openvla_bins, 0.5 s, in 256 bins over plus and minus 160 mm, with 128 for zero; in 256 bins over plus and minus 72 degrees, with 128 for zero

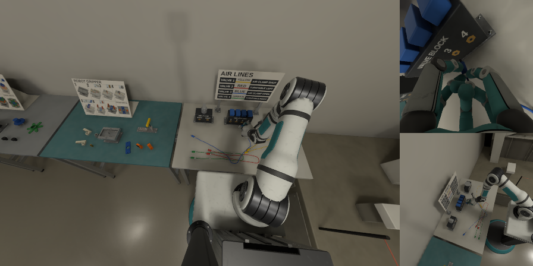R 341 -38 1050, -7 -27 96, -18 95 25, 27, tips 0 -23 145, 9 1 144, -10 -14 110, 13 -19 86, -11 0 145. Base. Camera 940, 0 -51 -86

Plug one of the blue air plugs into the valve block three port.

131 120 130 129 127 125 46 128 128 128 128 128 128 128 128 128 128 128 128 128 128 128 128 128 128
